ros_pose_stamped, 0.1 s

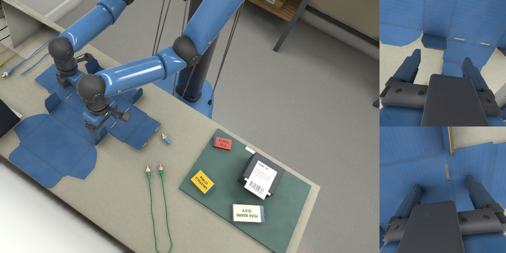R 524 -147 836, 7 1 -100, 11 -99 0, 92. L 568 84 921, 0 0 -100, -99 -11 0, 85. Base. Camera 757 469 1754, -41 -18 -89, -63 77 13
right_pose: {position: {x: 0.5240, y: -0.1469, z: 0.8356}, orientation: {x: -0.998, y: -0.057, z: -0.036, w: 0.002}}
right_gripper: {position: 0.0919}
left_pose: {position: {x: 0.5682, y: 0.0840, z: 0.9215}, orientation: {x: -0.745, y: 0.667, z: 0.002, w: 0.001}}
left_gripper: {position: 0.0848}
base: {forward: 0.0000, left: 0.0000, turn_left: 0.000}

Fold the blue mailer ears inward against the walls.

right_pose: {position: {x: 0.5241, y: -0.1470, z: 0.8214}, orientation: {x: -0.998, y: -0.057, z: -0.034, w: 0.002}}
right_gripper: {position: 0.0924}
left_pose: {position: {x: 0.5860, y: 0.0741, z: 0.9187}, orientation: {x: -0.748, y: 0.664, z: 0.000, w: 0.000}}
base: {forward: 0.0000, left: 0.0001, turn_left: 0.001}
